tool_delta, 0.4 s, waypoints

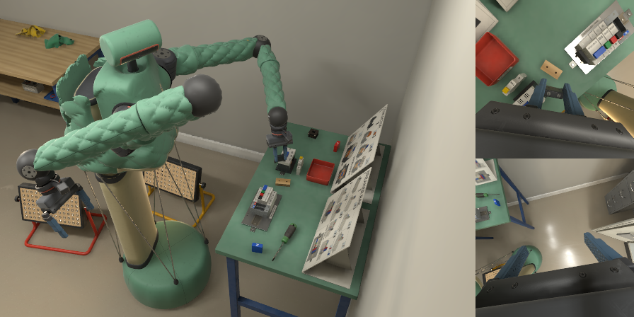R -508 1013 806, 37 90 -22, -39 -6 -92, 110. L 162 1381 1440, 8 97 -24, -98 2 -22, 32. Base. Camera 1534, -2 69 72, 100 3 0

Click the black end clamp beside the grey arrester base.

R500501501 L618593530486504540468 B500500500
